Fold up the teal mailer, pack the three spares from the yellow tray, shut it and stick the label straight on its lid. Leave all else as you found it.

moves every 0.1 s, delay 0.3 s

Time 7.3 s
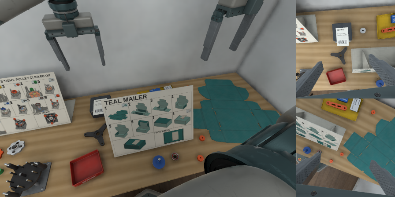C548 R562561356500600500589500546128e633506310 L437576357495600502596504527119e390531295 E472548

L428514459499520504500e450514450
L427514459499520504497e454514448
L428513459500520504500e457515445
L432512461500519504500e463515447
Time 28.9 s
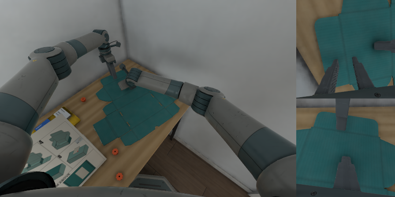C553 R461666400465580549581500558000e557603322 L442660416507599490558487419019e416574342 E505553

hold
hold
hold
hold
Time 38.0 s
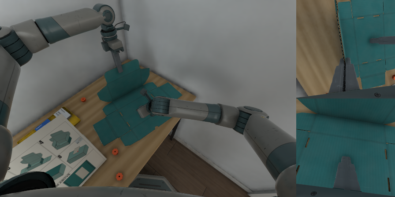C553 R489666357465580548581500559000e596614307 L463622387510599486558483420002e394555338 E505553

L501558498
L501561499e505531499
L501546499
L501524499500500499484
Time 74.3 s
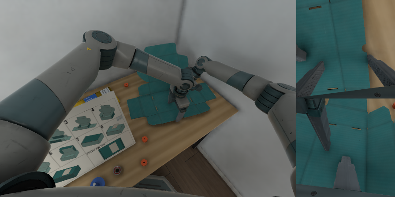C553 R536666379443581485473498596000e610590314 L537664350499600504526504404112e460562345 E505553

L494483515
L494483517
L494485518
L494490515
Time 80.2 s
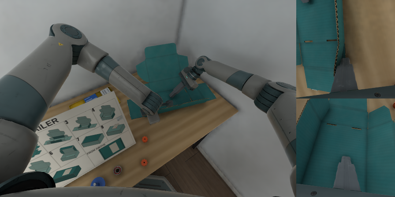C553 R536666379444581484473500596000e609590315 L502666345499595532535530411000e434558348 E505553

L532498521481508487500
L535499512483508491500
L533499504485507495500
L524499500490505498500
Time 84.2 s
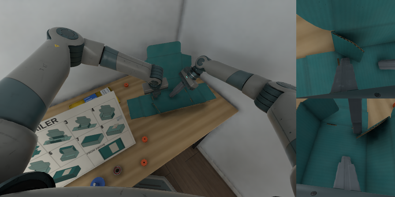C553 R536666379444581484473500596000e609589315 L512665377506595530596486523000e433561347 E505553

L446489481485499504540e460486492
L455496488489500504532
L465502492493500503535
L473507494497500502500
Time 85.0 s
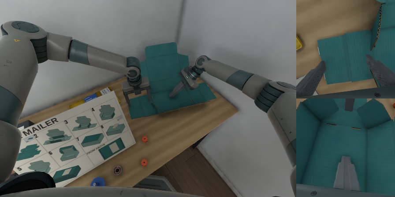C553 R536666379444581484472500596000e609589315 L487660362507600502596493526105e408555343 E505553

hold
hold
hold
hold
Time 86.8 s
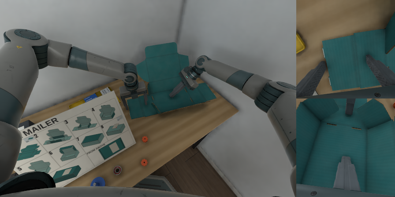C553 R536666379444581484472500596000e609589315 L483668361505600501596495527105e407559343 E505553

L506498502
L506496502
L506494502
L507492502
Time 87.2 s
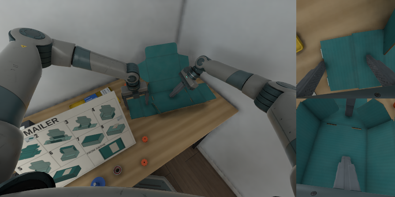C553 R536666379444582484473500596000e609589316 L484668362503600501596496527106e410559344 E505553

L507491502
L507491502
L508490502
L509489503
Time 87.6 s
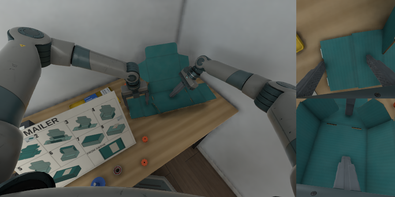C553 R536666379445582484473500596000e609589315 L484667362504600501596496527107e410559344 E505553

L510488503
L511487503
L512487503
L514486504
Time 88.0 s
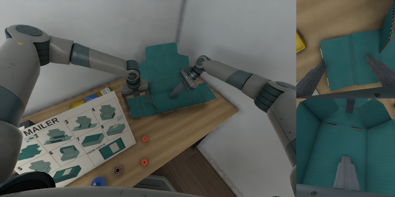C553 R536666379445582484473500596000e609589316 L485663362503600501596497527107e410556344 E505553

L516486504
L515489504
hold
hold
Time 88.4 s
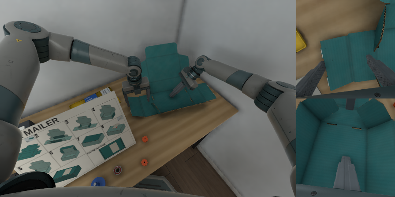C553 R536666379445582484473500596000e609589316 L486660362503600501596497527107e411555344 E505553

hold
hold
L511499503
L514497504
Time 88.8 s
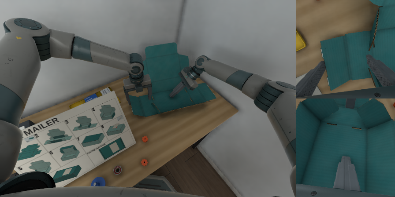C553 R536666379445582484473500596000e609589316 L488657363502600501596498527107e412553345 E505553

R497513497 L515497504
L512500504501500496480
R498513497 L509504503
R499513497 L508507502501500495460
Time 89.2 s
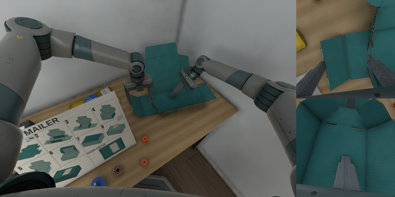C553 R536666379445582484473500596000e609589316 L489656363502600500596498527107e413552345 E505553

L508514502501501495500e500507500
L508521502501501495470e498512499
L504521501
R501502502499500500500 L502503502500500500516 B500500500
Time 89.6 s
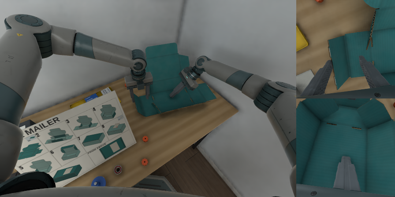C553 R537666380445582485473499596000e610590317 L489653364499600500596501527071e416550347 E505553

hold
L502503502
hold
hold
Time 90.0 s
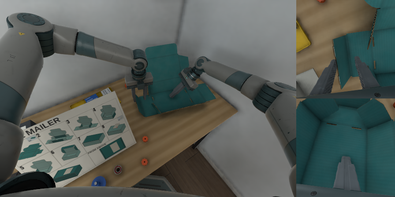C553 R537667379444582484473500596000e609590315 L488654363495600498596505527064e417550346 E505553

hold
hold
hold
R498505497 L491508495502500495527
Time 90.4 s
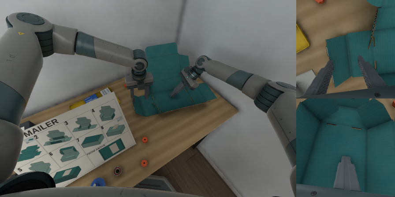C553 R537667379445582485473500596000e609589314 L488654362497600499596503527063e415550344 E505553

R497508497 L483517491503501491500
R497511497 L482529491503501491500
R496513497 L490534495
R496513496 L502526499500500498500
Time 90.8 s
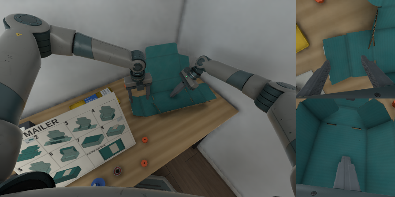C553 R536667379444582485473500596000e609589314 L487655362500600500596500527090e413550344 E505553

R496513496 L510512503
L513496504
L512488504500500500495e511493504
L510485503e510489504
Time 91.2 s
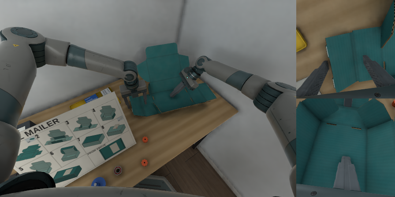C553 R537667380444582485473499596000e609590315 L485665361507600502596493526090e407559343 E505553

L510486503500500500480
L510490503
L510492503500500500481
L507496502
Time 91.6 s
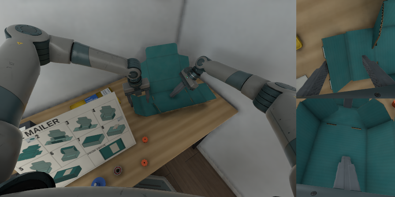C553 R537667380444582485473499596000e608590315 L488661362506600502596494526072e410557344 E505553

L503499501500500500484
L497501500
L493501499
L492501498500500500478
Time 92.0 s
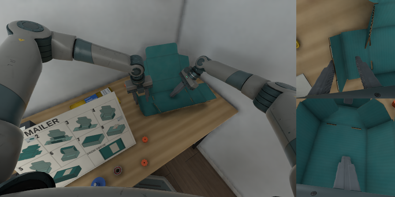C553 R537667380444582485473500596000e608590315 L491658363506600502596494526038e412554344 E505553

L495500499
hold
L500500500
L500500500500500500486
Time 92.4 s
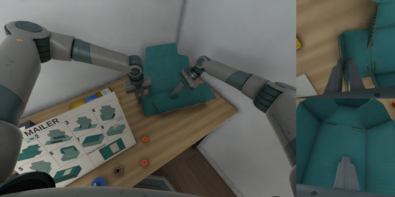C553 R537667380444582485473500596000e608590315 L489659362506600502596494526014e411555344 E505553

hold
hold
hold
hold
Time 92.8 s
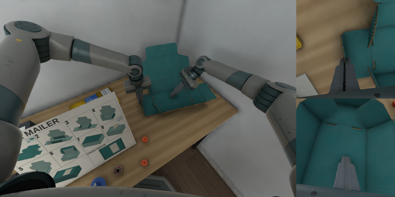C553 R537667380444582485473500596000e608590315 L489659362506600502596494526002e411554344 E505553

hold
L501494501500500502500
L503486502499500504500
L508477504499500505500
L512471505499500505500
L518468506499500505500
L525467508499500505500
L532470510499500506500e545483507
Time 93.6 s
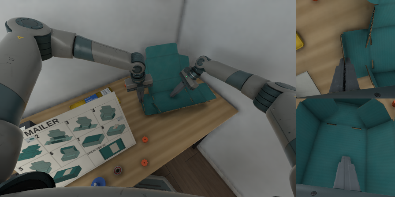C553 R537667380444582485473500596000e608590315 L491654363501600500596499526002e416550345 E505553

L537475512498500507500e553486506
L540482513498500508500e562493505
L541490513498500509500e566501502
L538496512498500509500e564506499
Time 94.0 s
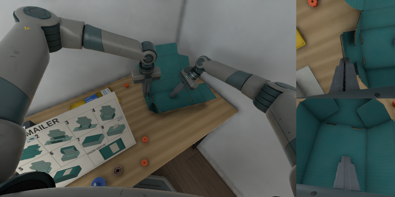C553 R537667380444582485473500596000e608590315 L499643365493600498596507526002e429545348 E505553

L532501510498500508500e556508496
L521501506e537507497
L508500503
L488498498502499493500
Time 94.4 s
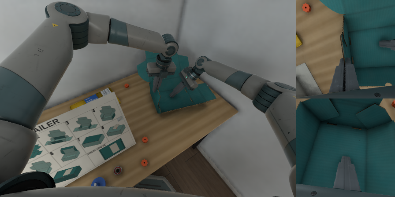C553 R537667380444582485473499596000e608590315 L512640369482598495595519525002e451545347 E505553

L470497493504499487500
L455501489506499482500
L451505487505499481500
L458501488504500485500e424498492
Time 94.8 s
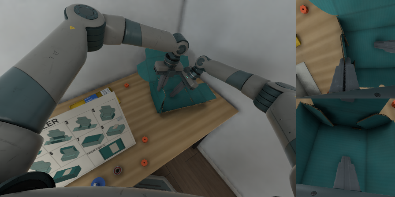C553 R536667380444581485473499596000e608590315 L514640369481598495595519525002e446544348 E505553

L470490490502500491538
L480468493
L486454495
L491465496
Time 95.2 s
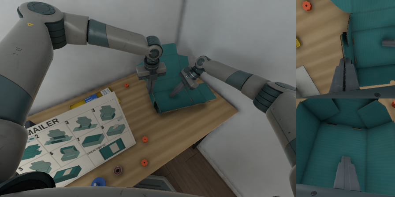C553 R537667380444582485473499596000e609590315 L501641366500600501597500526002e424544347 E505553

R499513496500500499500 L495481498
hold
hold
hold
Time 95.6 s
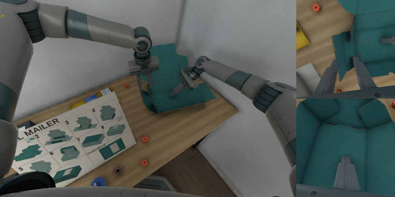C553 R536667380444581485473499596000e608590315 L496629364503600502597497526040e414536344 E505553

hold
hold
R499511494 L498500495
R497509491 L496500491
R495509486 L494500488
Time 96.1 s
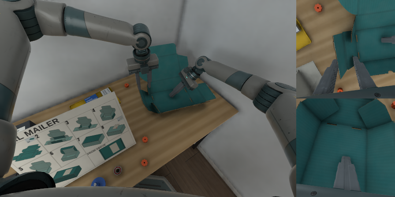C553 R536667380444581485473499596000e608590315 L495628364503600501597497526040e414536344 E505553

R492509479 L493500486
R490509474 L493500485e494497498
R493505474499500498500 L495501487500502500493
R508487480501500491500 L506508494503515499500
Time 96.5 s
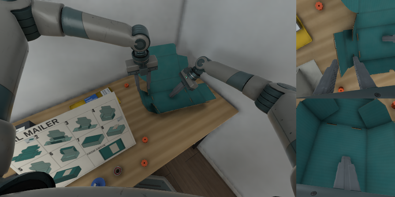C553 R535667377444582486473498596000e610590313 L494628360503600501597497526040e412536343 E505553

R527464486504500483500e525461500 L519515502505529497494
R545445489507501478500e535445497 L529522507507540497500
R556440484509501477500e540440491 L533523509509544496493
R562452471509501480500 L534523509509546496500
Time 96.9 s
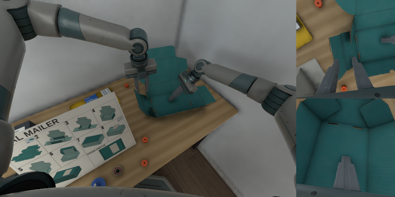C553 R537664371451586487473499596000e617586311 L495631357504600503599495512026e413536343 E505553

R565464460510501483500 L534524509509546496493e518519505
R566477451510501485500e552474453 L534524510509546496500e519520504
R567487447510501486500e550479447 L534524509510546496495e518521504
R565501447510501488500 L533523509510546495500e518521504
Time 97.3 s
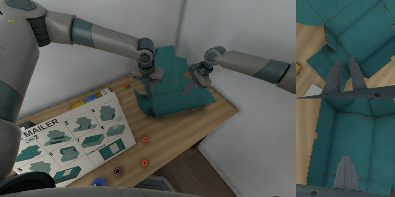C553 R556646363473596498474495596000e633568304 L506638361512599508591492460012e419542345 E505553

R560512449509501490500 L532525508509545495495
R541514463 L529527508509542496500
L525531506508536496500
L517539504505524497500
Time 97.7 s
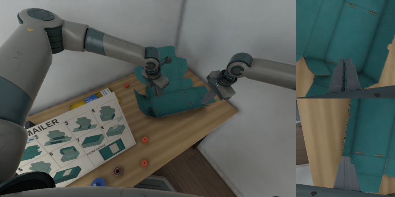C553 R575645348486599509474487596000e646564289 L516646364520597510562495422000e424548346 E505553

R499500499500500499500 L509546503503512498500
R499499499 L504542501e512529498
L503532500501501500500
L502521499
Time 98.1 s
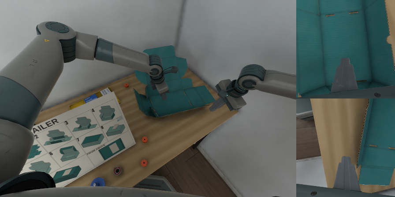C553 R583648341490599513474485595000e652564278 L524658366527596507528499404000e429556347 E505553

L500515499
L499509499
hold
hold
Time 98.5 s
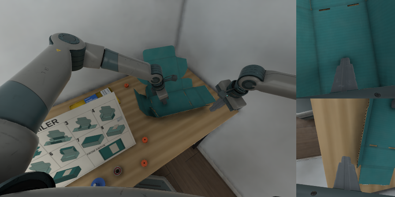C553 R583648341490599513474485595000e653564278 L526668366527596507526500403000e433565346 E505553

hold
hold
R499499501
R498499502
hold
